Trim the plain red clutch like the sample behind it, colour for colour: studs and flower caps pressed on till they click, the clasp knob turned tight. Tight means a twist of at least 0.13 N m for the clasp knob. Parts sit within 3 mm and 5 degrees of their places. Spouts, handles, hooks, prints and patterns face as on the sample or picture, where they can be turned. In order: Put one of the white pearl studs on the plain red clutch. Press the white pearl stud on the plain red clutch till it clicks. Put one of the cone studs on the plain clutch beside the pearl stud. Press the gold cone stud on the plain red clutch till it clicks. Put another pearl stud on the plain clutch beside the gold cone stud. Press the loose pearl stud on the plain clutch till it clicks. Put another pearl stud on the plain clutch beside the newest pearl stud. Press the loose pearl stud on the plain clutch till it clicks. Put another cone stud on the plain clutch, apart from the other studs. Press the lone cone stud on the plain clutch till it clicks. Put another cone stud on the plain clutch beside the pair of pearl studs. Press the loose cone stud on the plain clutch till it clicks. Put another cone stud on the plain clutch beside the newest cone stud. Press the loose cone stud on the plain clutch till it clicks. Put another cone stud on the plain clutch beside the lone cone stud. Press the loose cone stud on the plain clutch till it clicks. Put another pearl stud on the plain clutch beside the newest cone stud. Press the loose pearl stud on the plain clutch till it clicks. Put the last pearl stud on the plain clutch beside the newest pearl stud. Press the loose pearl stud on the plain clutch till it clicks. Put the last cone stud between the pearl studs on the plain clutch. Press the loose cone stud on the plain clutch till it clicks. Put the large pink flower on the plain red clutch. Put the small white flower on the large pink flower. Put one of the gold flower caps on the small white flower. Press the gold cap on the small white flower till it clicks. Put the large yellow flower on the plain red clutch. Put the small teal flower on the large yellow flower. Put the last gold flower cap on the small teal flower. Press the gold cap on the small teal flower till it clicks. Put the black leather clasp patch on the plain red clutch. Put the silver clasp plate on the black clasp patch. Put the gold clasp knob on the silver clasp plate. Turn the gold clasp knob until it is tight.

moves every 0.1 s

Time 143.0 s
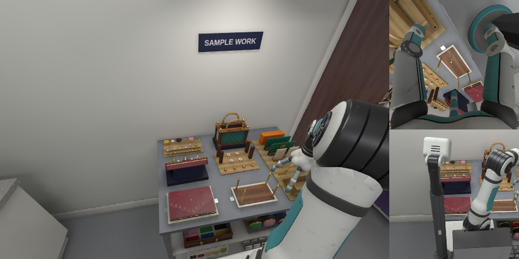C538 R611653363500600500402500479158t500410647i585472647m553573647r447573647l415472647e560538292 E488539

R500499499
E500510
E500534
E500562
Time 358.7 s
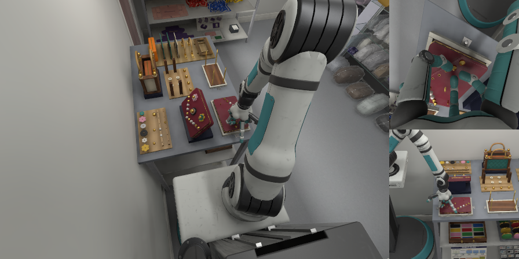C560 R557690372500600500403500526020t500483633i613463629m511514632r490515632l389464631e549540321 E488560

Rt500505499m497496500r503496500
Rt500505500
Rt500504500m497496500r503496500l497499497
Rt500504500m497496500r503496500
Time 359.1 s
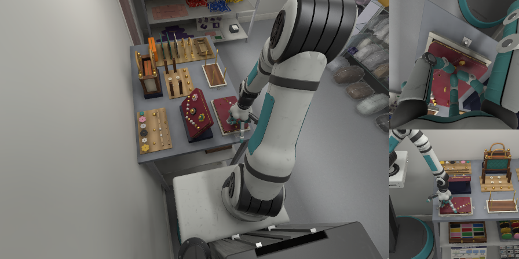C560 R557690372500600500403500526009t500488632i613463629m508511632r493511633l391465633e549540321 E488560

Rt500505500m497496500r503496500
Rt500505501m497496500r503496500
Rt500505500m496495500r504495500
Rm495495501r505495501
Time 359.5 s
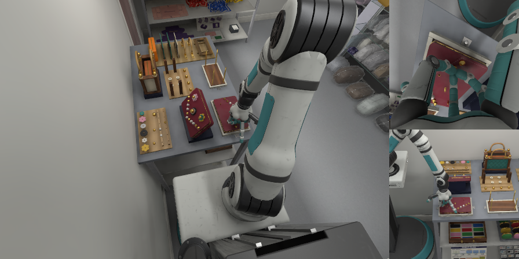C560 R557690372500600500403500526001t500494633i613463629m507507634r494506634l390465632e549540321 E488560

Rt500506495i498501502m494495494r506495494l498499498
R501501500t500504497i494502505m496497496r504497496l504501503
R501504500i494502505
R500506499i494502505
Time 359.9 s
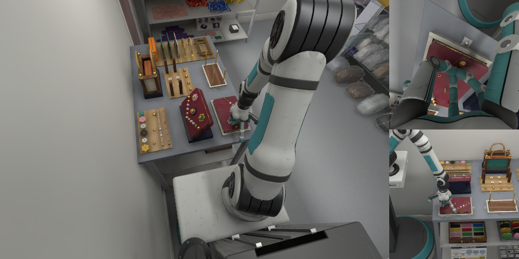C560 R558691372500600500403500526000t500495632i608465633m506506634r494505634l395466636e549540322 E488560

R500508499t500504498i495502504m495496496r505496497l498499498
R500511499i497501502r505496497l495498496
R500514498i500499500l493498495
R500516498i502499499
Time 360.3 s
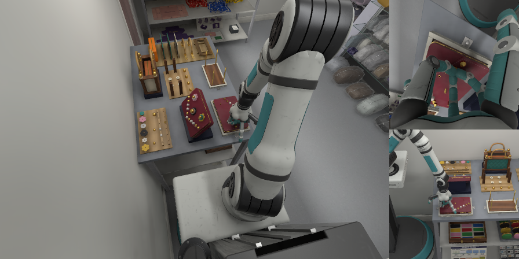C560 R558692373500600501403500526000t500495631i604466636m507506633r493505633l395466636e550541323 E488560

R500519498
R500520498
Ri502500498
Ri503499497
